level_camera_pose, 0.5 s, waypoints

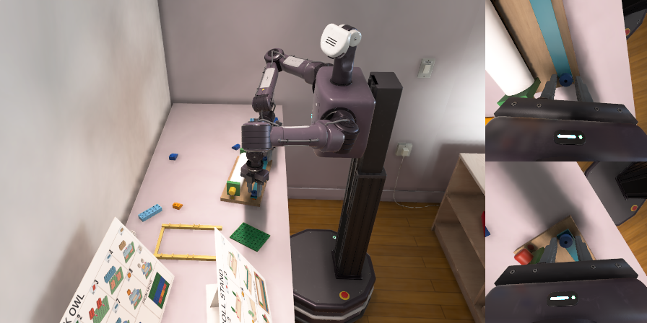R 98 1121 1531, -1 100 0, 77 0 -64, 35. L 42 1121 1283, 0 100 0, 83 0 -56, 36. Base. Camera 1177, 0 60 80, 100 1 0
R525780633499600500577500436035 L510780571500600500583500444036 B500500500

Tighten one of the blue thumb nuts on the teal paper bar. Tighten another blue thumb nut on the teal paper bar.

R525780633500600500594500534035 L510780571500600501588500547036
